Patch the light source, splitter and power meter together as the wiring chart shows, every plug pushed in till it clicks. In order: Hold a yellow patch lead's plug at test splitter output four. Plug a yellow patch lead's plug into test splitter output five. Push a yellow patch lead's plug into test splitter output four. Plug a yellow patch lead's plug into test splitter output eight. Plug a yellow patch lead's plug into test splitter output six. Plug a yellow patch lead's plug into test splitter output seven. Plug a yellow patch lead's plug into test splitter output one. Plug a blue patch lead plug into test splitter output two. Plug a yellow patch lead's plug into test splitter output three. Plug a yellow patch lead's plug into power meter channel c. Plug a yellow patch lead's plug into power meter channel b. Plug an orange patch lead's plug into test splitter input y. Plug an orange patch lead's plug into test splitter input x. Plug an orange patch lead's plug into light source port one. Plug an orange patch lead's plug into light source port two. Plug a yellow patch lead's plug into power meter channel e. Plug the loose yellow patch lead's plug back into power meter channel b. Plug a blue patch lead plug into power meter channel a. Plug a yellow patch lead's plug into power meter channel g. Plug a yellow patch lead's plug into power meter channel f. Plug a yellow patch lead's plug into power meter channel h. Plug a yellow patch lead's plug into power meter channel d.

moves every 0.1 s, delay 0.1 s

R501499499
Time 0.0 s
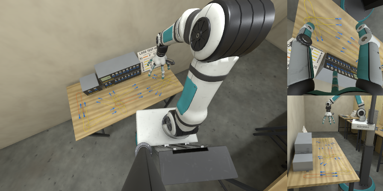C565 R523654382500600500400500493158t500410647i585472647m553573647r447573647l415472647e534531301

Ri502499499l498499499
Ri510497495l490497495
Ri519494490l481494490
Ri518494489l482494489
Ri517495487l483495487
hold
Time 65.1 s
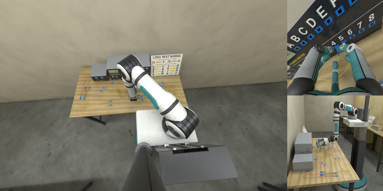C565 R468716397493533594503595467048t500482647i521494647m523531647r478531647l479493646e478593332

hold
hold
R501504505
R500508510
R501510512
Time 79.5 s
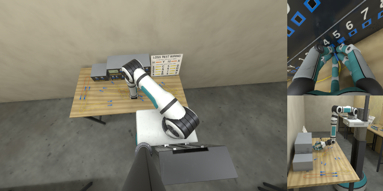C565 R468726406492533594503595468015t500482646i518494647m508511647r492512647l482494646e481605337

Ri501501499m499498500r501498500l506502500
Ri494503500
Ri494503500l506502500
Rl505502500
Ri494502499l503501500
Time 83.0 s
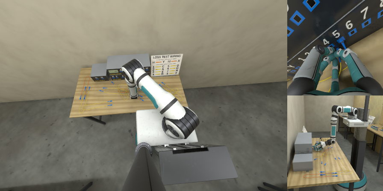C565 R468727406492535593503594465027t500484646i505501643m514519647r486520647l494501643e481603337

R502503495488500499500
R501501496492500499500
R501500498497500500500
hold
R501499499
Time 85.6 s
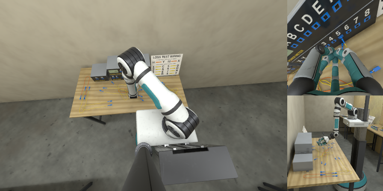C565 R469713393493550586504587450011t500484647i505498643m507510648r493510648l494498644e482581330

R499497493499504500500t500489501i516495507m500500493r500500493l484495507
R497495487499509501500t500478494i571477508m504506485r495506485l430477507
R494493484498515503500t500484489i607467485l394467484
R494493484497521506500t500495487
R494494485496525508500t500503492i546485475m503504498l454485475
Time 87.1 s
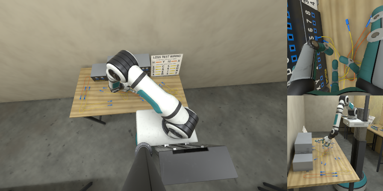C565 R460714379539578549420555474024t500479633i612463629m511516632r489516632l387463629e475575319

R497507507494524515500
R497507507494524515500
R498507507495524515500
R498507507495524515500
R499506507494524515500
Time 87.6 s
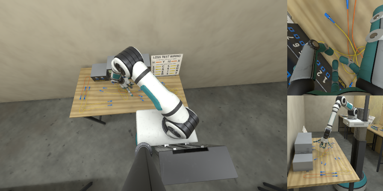C565 R458719382531592523405529511024t500480633i613463629m511516632r489516632l388464630e481577327

R498507507494524515500
R498508506495524514500
R498508506495524514500
R498507507496523514500
R498508507497518511500
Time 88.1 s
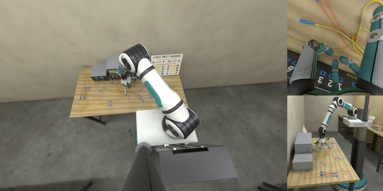C565 R455724386511599504415507552024t500480633i613463629m511516632r489516632l388464630e488580335

R498509506498511507500
R498506504
R500501501500501501500
hold
hold
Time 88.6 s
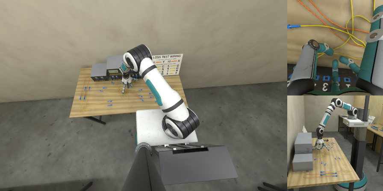C565 R454728389500600500426500567024t500480633i613463629m511516632r489516632l388464630e490584338

R498506496500502500500
R496513494500505500500
R494517493500506500500
R494515493500505500500
R498513495500503500500
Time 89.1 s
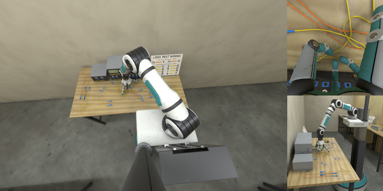C565 R452733387500600500430501572024t500480633i613463629m511516632r489516632l388464630e488588339

R500510498
R502506499
hold
R501499499
hold
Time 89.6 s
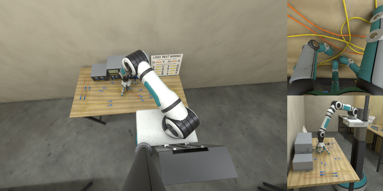C565 R451738386500600500432501574024t500480632i613463629m511516632r489516632l388464630e487591339

Rt500502500m500499500r500499500l499499499
Rt500505500m498496500r502496500
hold
Rt500505500m497496500r503496500
Rt500505500m497496500r503496500
Rt500505500
Rt500505500m497496500r503496500
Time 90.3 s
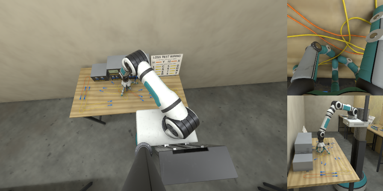C565 R451738386500600500432501574012t500487632i613463629m509511632r492512632l388463629e487591339

Rt500505500m497496500r503496500
Rt500505500r503496500
Rt500505500m496496500r503496500
Rt500505500m495496501r504495501
Rt500502499m495495501r505495501
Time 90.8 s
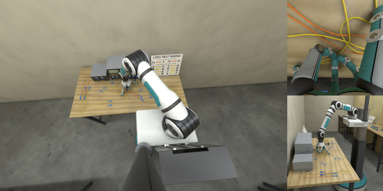C565 R451737386500600500432500574002t500494633i613463629m507507634r493508634l388463629e487591339

Rt500500498m494494499r506494499
R502502498500500500500t500503497m497498497r504498497
Rt500506496i498501502m496498496r504497496l501500501
Rt500509494i494502505m495497495r505496495l504502504
Rl507503507
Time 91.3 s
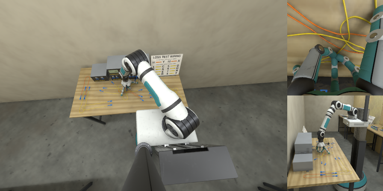C565 R451737386500600500432500574000t500493635i613464629m505505635r494505635l388463630e487591339

R502502498i494502505l508503506
Ri494502505r505495495l507502505
Ri494502505l506502505
Ri494502504l506502504
R502501498i494502504l506502504
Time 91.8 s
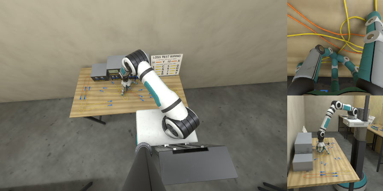C565 R451737386500600500432500574000t500494634i605466636m505505635r494506635l396466636e487591339

R502498498i494502504l506502504
R503494497i493501504l507502504
R508490486500497500500i493501504l507502504
R513488474500494500500i493502504l507502504
R516492468500493501500i494502504l507502504
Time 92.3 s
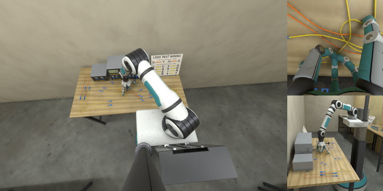C565 R452735383501600500431501572000t500494634i598468640m505505635r494506635l403469641e487588338

R517496468500493501500i494502503l507502503
R517499468500493500500i494502503
R516499468500493499500
R516499468500494500500
R516501470500494500500
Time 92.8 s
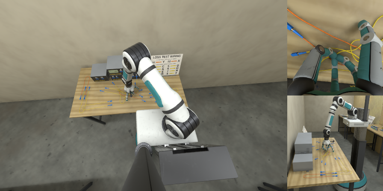C565 R461733367500600500422500563000t500494634i590471645m505505635r494506635l411471645e488577333

R511508481
R504513493
R501510499
R501507498500500500500
R502507498
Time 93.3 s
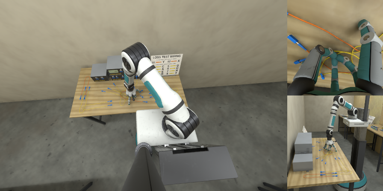C565 R464735359501600500419501558000t500494634i591470644m505505635r494506635l410470644e486577333

hold
hold
Rt500506495i500501501r505495495l501501501
Rt500500497i504499498m499501497r502500497l498500499
Rt500490498i511497494m504508498r497507497l489497494
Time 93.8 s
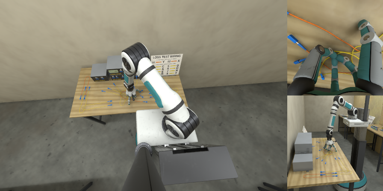C565 R464735359501600499419502558000t500494634i590470644m505505635r494506635l410470644e486577333

Rt500486498i513496492m506510498r494510498l485496491
Rt500487500i512497492m507511500r493511500l485495490
Rt500494500i509498493m504506500r496506500l489496492
Ri509498493l491497493
Ri510497492
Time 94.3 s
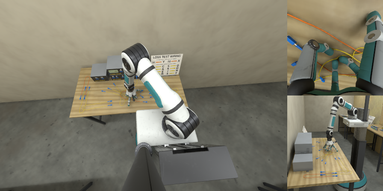C565 R465737359501600499419501558025t500479632i607465634m512516632r488516633l392465633e487578333

Ri505498496
Ri500499500l500501500
Ri498500502l501500501
hold
hold
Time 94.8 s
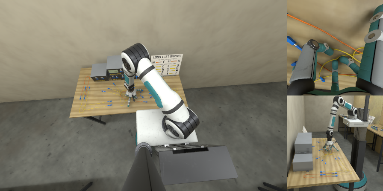C565 R465737359500600500419500558025t500479632i614463628m512516632r488517632l387464629e487578333

hold
R501485499
R501473499
R500478500
R501492499
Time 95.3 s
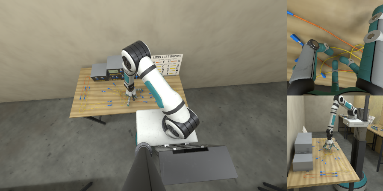C565 R465732358500600500419500558025t500479632i613463629m512516632r488517632l387463629e488573331

hold
hold
R497496501501493500500t500501500m499499500r501499500
R494493502502486501500t500503498i497501502m498498498r502498498l502501502
R492491502503479501500t500501500i500501500m500499500r500499500l500501500
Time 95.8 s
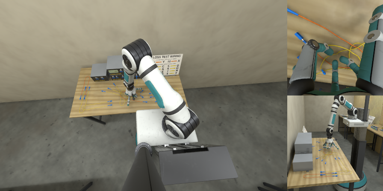C565 R464729359500600500416500555025t500480632i613463629m512516632r488517632l387463629e488571330

R493492502504474500500i501500499m500500501
R492491502504471499500t500499501l499500499
R492491502504470499500
R492491502504470499500
R493492502504471499500
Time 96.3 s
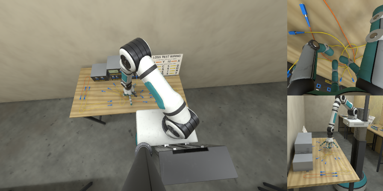C565 R459725361499600507400498509023t500481632i613463629m511516633r488516632l388464629e487568327

R493492502504471498500
R493491502504471498500
R492491502504471498500
R492492502504471498500
R492492502504470498500
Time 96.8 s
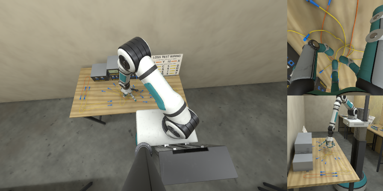C565 R455721362497599513411503455023t500480632i613463629m511516633r488516632l387464629e487566324

R493491502504471497500
R493491502505471497500
R492491502505471497500
R493491502505471497500
R492491503505471497500
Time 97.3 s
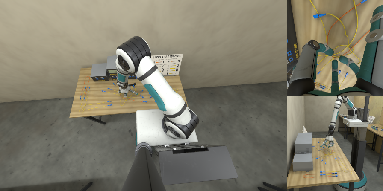C565 R450717364494598518449512415023t500480632i613463629m511516633r488516632l387464629e486563322

R492491502505471496500
R492491502506471496500
R493491502506471496500
R493491502506472496500
R492491503506472495500
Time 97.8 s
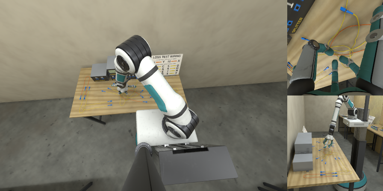C565 R445712366490597523503524403023t500480632i613463629m511516633r488516632l387464629e487561319

R492491503506473495500
R492490503505479497500
R492491502503487499500
R495494501502494500500
hold
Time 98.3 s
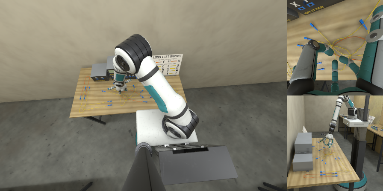C565 R440708368486595527544530416023t500480632i613463629m511516633r488516632l387464629e487559318

hold
hold
B498497500
B494486500
B488472500
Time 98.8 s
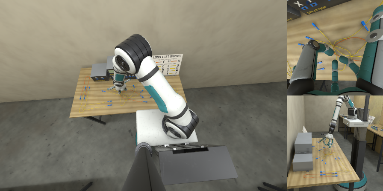C565 R440708368485595527545531417023t500480632i613463629m511516633r488516632l387464629e487559317

B483461499
B480455499
B480454499
B482458500
B486468500
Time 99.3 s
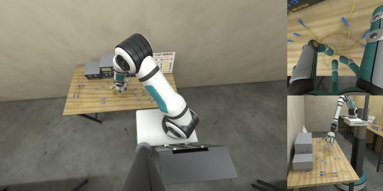C565 R440707368485595527545531416023t500480632i613463629m511516633r488516632l387464629e486559318

B492482500
hold
hold
hold
hold
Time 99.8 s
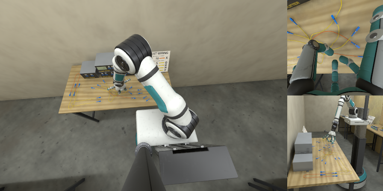C565 R439708368485595527545531417023t500480632i613463629m511516633r488516632l387464629e486559318

hold
hold
hold
hold
R500505509
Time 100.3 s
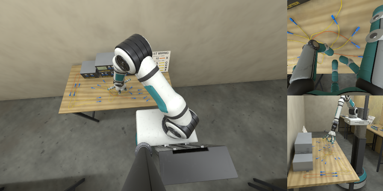C565 R439707368485595527545531416023t500480632i613463629m511516633r488516632l387464629e487559317

R500512521
R500519534500501499500
R499523541500500499500
R499525544
R499524543
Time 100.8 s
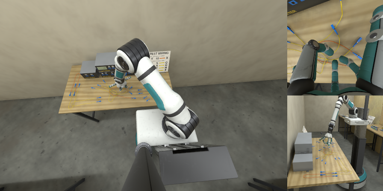C565 R439716382486595527545530416023t500480632i613463629m511516633r488516632l387464629e486569326

R499519535
R500513525501499501500
R501506513
R501501503501500501500
hold
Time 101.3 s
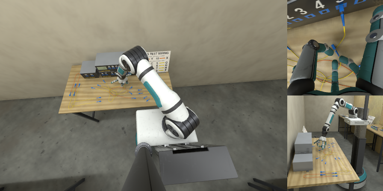C565 R439726398486595527546530417023t500480632i613463629m511516633r488516632l387464629e486583335

hold
R500507498500501500500
R499516498
R498521497500501500500
R498519497
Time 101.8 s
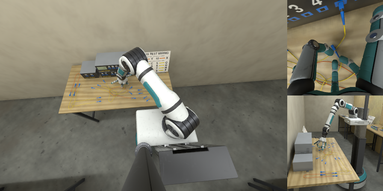C565 R438729398486595527545531416023t500480632i613463629m511516633r488516632l387464629e485586335

R500515497500501501500
R501509499
R501503500
hold
R501501499r501501500
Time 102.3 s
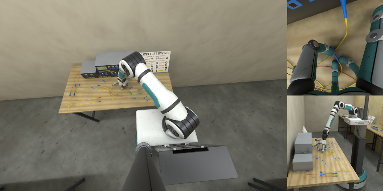C565 R437736397485595527544531416023t500480632i613463629m511515633r488516632l387464629e483592337

Rm501501500
Rt500501500m499499500r501500500
Rt500505500m497496500r503497500
hold
Rt500504500m497497500r503497500
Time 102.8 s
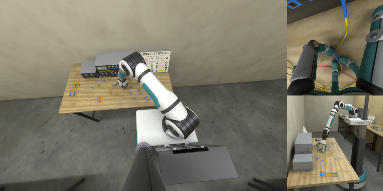C565 R437736397485595527544531416021t500482632i613463629m511514633r489515632l387464629e483592337

Rt500500501m499499499r500499500
Rt500501500i497501503m498498498r501498499l503501503
Rt500502499i494502505m497497497r502498498l506502505
Ri494502505
Ri494502505l506502505
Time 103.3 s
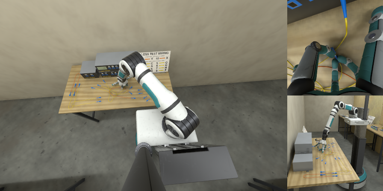C565 R437736397485595527544531416012t500487630i610464631m509511632r491512632l390465632e483592337

Ri494502505l506502505
Ri494502505r502499499l506502505
R501499500t500501500i494502504m497497498r503498499l506502504
R501496500t500502499i494502504r503498498l506501504
R501489499t500501500i494502504l505501503
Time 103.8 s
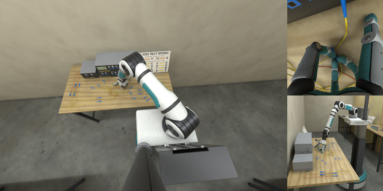C565 R437736397485595527544531416010t500489630i601467639m508510631r491510631l399468639e483592337

R501473499t500500501i494502504m497499499r502499499l505501503
R501461499i496501502l502501501
R501471499i499500500
R501489499t500499501m498500499r502500499
Rr502501500
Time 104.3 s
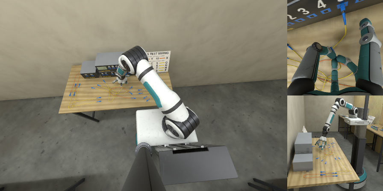C565 R437724397485595528544531416008t500490630i594470643m508509632r491510631l405469642e485582334

Rt500498502i503499498m499500500l498499498
Ri505499497l496499497
Ri505498497l495498497
Ri492503504l509503504
Ri487504507l514504507
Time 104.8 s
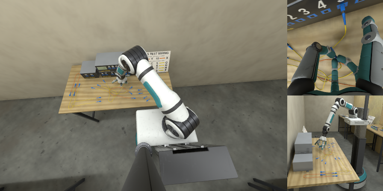C565 R437724397485595527544531416010t500488631i599468640m508509632r491510632l401468640e486582334

Ri486505507l514505507
Ri486505506l514505506
Ri485505505l515505505
Ri485505504l515505504
Ri485505503l515505503
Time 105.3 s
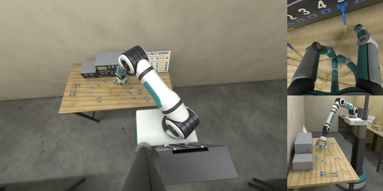C565 R437724397485595527544531416010t500488631i579475649m508509632r491510632l421475649e486582334

Ri485505503l515505502
Ri485505502l515505502
hold
hold
hold
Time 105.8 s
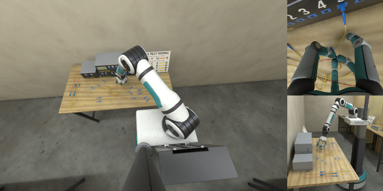C565 R437724397485595527544531416009t500489631i557482653m508509632r491510632l443482653e486582334

hold
Ri495501499l506502499
Ri485505499l515505499
Ri485505499l515505499
Ri485505498l514504498
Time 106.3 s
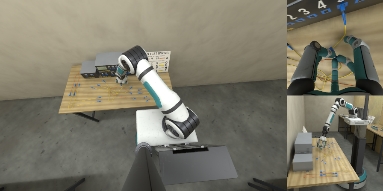C565 R437724397485595527544531416010t500488631i546485653m508509633r491511632l454485653e486582334

Ri486504498l513504498
Ri487504498l512504498
Ri489503498l511504498
Ri489504497l511503498
hold
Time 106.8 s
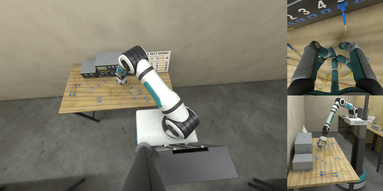C565 R437724397485595527544531416010t500488631i527491650m508509633r491511632l473491650e486582334

hold
Rt500499507i494502500l506502500
Rt500503505i494502500l506502500
Rt500504504i494502500l506502500
Rt500500505i494502500l507503499
